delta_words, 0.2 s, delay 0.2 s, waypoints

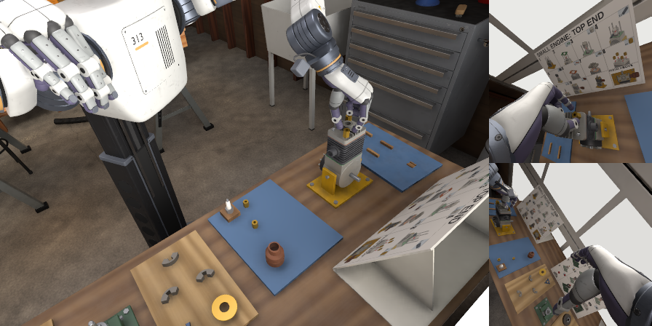R -240 173 363, 0 100 0, 91 0 -41, 96, tips 15 -12 123, 21 106 124, 4 106 125, -13 107 122, -28 104 102. L 191 441 593, 0 100 0, -88 0 47, 9, tips 15 -30 124, 15 -64 126, 7 -43 68, -10 -40 61, -21 -40 55. Base. Camera 668, -7 67 74, 99 10 0

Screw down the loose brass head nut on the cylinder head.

R down 1 tipaway 0 L down 2 near 1 ccw 53t499500500i499500500m499500503r500500503l500500503 B500500500
